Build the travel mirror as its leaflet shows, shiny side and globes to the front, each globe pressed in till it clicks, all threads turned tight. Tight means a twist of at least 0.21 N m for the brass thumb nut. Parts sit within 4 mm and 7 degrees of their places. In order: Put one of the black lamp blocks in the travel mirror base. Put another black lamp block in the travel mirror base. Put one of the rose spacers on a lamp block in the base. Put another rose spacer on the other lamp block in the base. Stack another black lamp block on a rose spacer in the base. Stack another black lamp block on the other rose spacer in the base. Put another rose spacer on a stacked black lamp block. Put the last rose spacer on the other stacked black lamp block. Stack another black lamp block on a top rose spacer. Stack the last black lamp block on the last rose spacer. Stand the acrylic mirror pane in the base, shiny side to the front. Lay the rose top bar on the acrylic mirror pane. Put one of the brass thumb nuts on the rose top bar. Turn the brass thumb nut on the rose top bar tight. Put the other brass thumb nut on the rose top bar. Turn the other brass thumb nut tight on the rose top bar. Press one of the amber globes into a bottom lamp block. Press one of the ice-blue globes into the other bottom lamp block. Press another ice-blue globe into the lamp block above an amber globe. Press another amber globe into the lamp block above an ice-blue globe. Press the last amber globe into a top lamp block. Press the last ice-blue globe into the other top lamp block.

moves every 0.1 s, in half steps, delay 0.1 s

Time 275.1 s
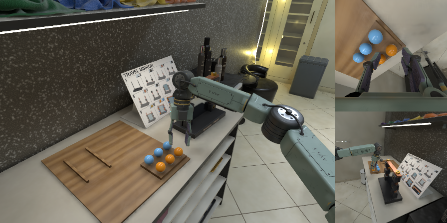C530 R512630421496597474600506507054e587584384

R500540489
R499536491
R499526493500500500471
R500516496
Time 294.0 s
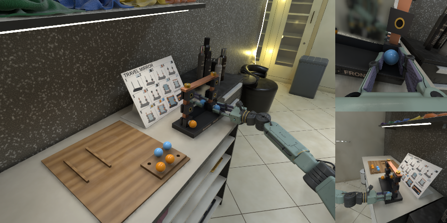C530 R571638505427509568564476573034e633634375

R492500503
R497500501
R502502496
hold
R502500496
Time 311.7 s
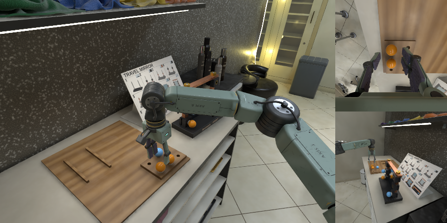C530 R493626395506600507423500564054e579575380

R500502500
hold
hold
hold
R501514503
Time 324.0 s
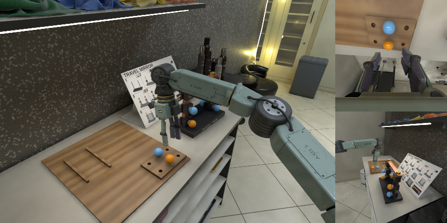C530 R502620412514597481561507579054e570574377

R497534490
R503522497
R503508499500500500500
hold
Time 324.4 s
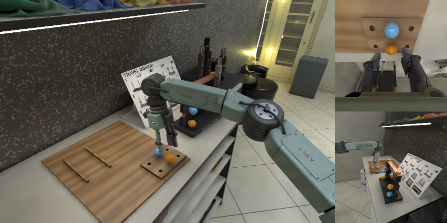C530 R500627410520597484564500577054e567576377

R500500500
hold
hold
R503516497
R507532494
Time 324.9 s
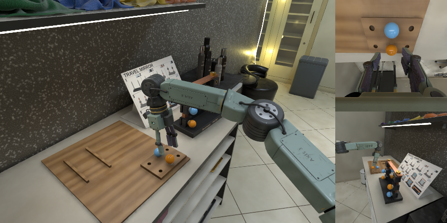C530 R500627410520597484564500577054e567576377

R509542495
R509540495
R509534495
R507526494500500500471
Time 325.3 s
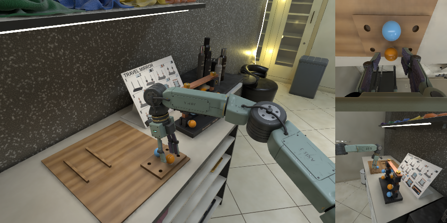C530 R502636408520597484564500577054e571579379

R503518497
R501508498
hold
R500500500
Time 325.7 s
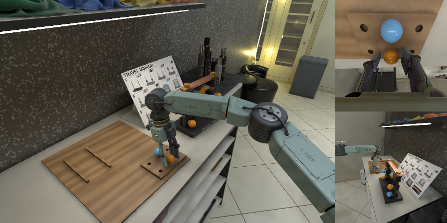C530 R503639408520597484564500577053e573580380

hold
hold
hold
hold
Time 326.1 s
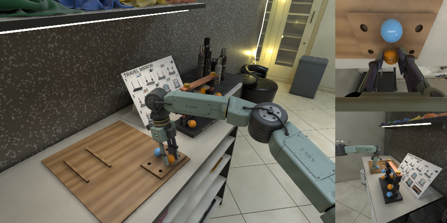C530 R503639408520597484564500577036e573580380

R500478500
R502456501
R509438510505502504500
R517438522511504511500
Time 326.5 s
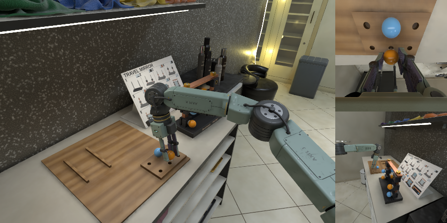C530 R503633408519597484564500577035e572578379

R526450537517506518500
R533466546523508522500
R537474547524510525500
R537476547524508527500e598496509
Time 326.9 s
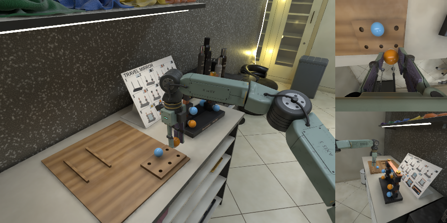C530 R509623416505600498568498573034e585570380

R531476545524506527500e592522513
R533478546524506527500e591524509
R532478543524504527500
R530478542523502529500
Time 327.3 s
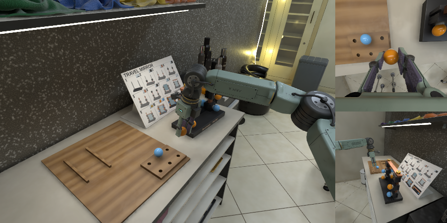C530 R517618426485597517572499570034e606571382

R529478540524502527500
R531478541524502527500
R529480540524502527500
R529480540524502527500
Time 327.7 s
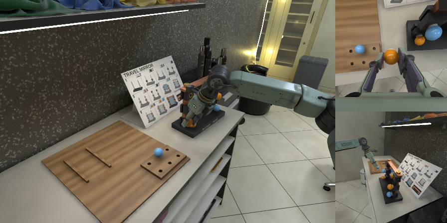C530 R523613435466588534573501569034e624573379

R528480537524500527500
R528478537526500528500
R527478535526500528500
R525480534524498525500
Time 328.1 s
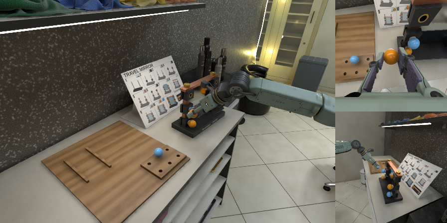C530 R530608444450571549572503569034e639579375

R527480535525498523500
R528480537527498524500
R527480535527496524500
R525480534527496524500
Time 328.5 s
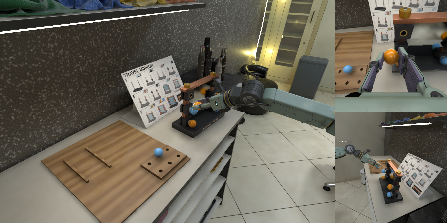C530 R535604451438550560570503571034e650589371

R517484537525498523500
R508488540522498520500
R495498535516498513500
R486504524
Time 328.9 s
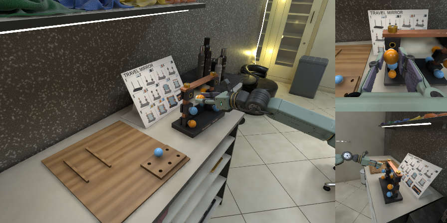C530 R538600459430528565568501573034e654602369

R488504514
R495502507
hold
R500500500502500501500
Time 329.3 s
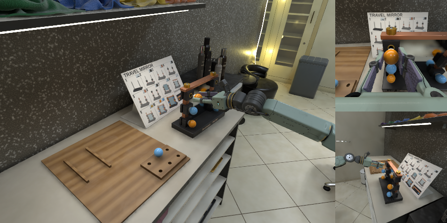C530 R536601462429526566568500573034e652604371

hold
hold
hold
hold
R494500504
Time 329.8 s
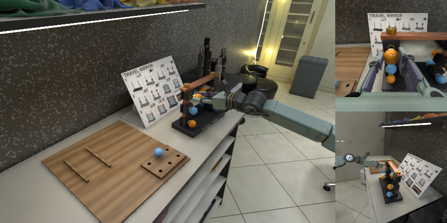C530 R536601462429526566568500573034e652605371

R480500518502502501500
R468500526
R477502521
hold
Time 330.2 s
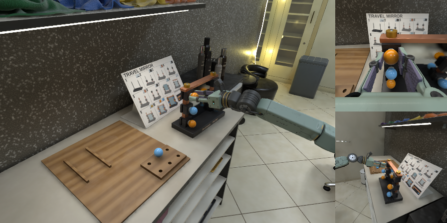C530 R532601466430525567569500573035e648605374

hold
R494500504500500500500
hold
hold
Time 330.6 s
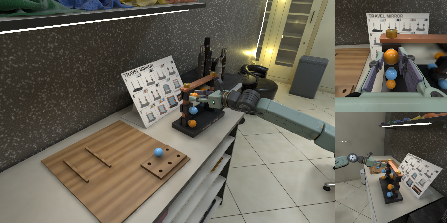C530 R532601466430525566568500573034e647605374

R498500499
R503500497e506496496
R503500497e503494499
Re503496497
hold
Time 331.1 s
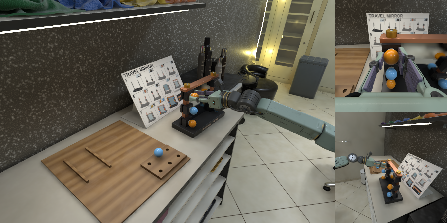C530 R532601466430525566568499573034e648604374

hold
hold
R502500496500500500513
hold
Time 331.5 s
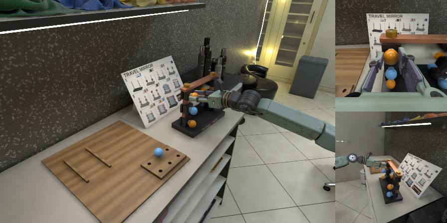C530 R532601466430525566568499573034e648604374

hold
hold
hold
hold
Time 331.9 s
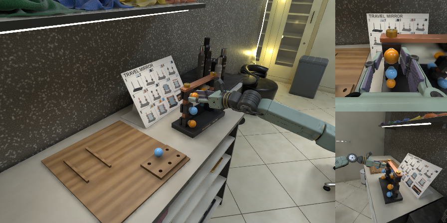C530 R533601465430525566568499573048e648604373

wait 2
R517494485
R532488470498500499506
R533490451492504493500
R523498438484506485500
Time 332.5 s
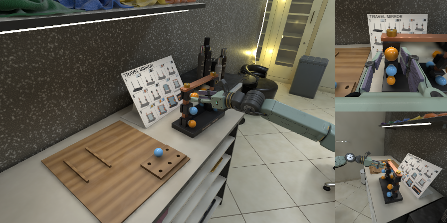C530 R536600462430525566569500573048e652604371

R505508439480506479500e511442489
R491516447476508475500e491428501
R481518451474508474500e472428510
R476518452474506472500
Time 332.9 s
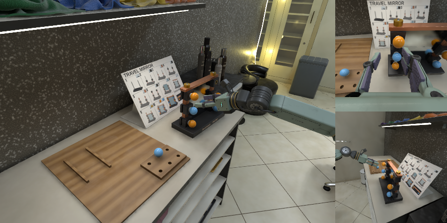C530 R538601449438544565572500569054e655593368

R475518455476504473500
R470518456474504472500
R467518459474504472500
R464516462476502475500
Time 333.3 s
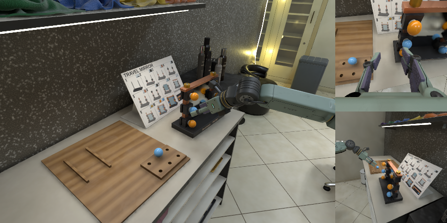C530 R533605439452567557575497566054e645580372

R461516463474502474500
R460518465474500472500
R453518466474498472500e410484526
R448516468476498475500e401508531
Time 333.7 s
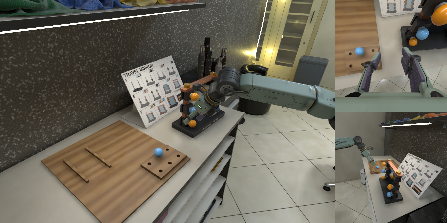C530 R525609431468584543575495566054e629571377

R447518470475496477500e399512526
R442518472473494476500e390504516
R437518474475494477500e382502508
R434518477475492477500
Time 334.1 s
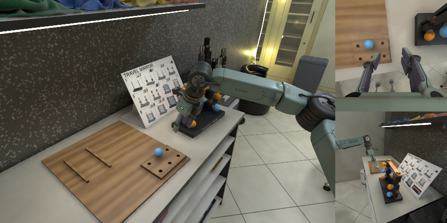C530 R513613424484596524572495569054e607572382

R430518480475492477500
R427520483474490479500e356510476
R434532486477490482500
R450544491484492487500
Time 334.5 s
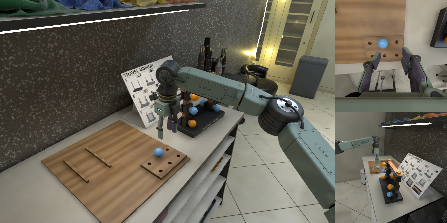C530 R497617419500600503566498575054e577574380

R473546493490496494500
R491536496
R500520500
hold
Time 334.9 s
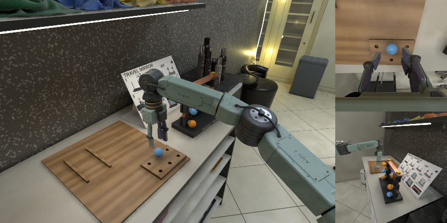C530 R490626417507600494564501577054e563580376

hold
hold
hold
R502516501
R504534502501500498500
